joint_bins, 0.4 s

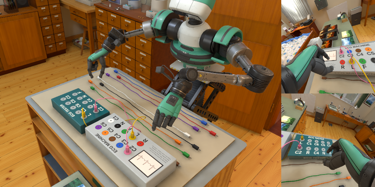R joints 74 47 -51 110 39 -90 78, 604 -186 991, 22 19 -96, 88 -46 11, 14, tips 16 26 124, 15 68 125, 6 43 71, -10 40 64, -22 39 58. L joints 92 56 -71 92 57 -65 63, 670 274 991, 20 -21 -96, -93 -35 -12, 14, tips 16 -26 125, 15 -68 125, 7 -43 72, -10 -41 63, -21 -39 58. Torso joints 200. Camera 1235 738 1613, -60 -58 -55, -70 71 2

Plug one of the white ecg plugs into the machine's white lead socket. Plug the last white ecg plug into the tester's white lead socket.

136 173 115 158 136 106 66 38 128 128 128 128 128 128 128 128 129 128 128 128 128 128 128 144 148 107 190 105 73 107 37 128 128 128 128 128 128 128 127 129 128 129 130 128 128 128 127
